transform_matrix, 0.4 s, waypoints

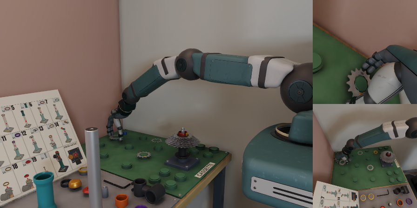R 827 -166 19, 1 0 -100, 97 -23 1, 72, tips 16 3 125, 21 90 125, 4 90 125. Base. Camera 4 632 405, 58 -79 -20, -81 -59 -1
matrix: 0.230 0.973 0.013 0.827 0.973 -0.230 -0.004 -0.166 -0.001 0.014 -1.000 0.019; gripper: 0.072; thumb: 0.016 0.003 0.125; index: 0.021 0.090 0.125; middle: 0.004 0.090 0.125
base: 0.000 0.000 0.000

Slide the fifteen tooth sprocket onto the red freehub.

matrix: 0.230 0.973 0.014 0.826 0.973 -0.230 -0.003 -0.166 0.000 0.015 -1.000 0.019; gripper: 0.065; thumb: 0.015 0.006 0.125; index: 0.021 0.085 0.125; middle: 0.004 0.085 0.125
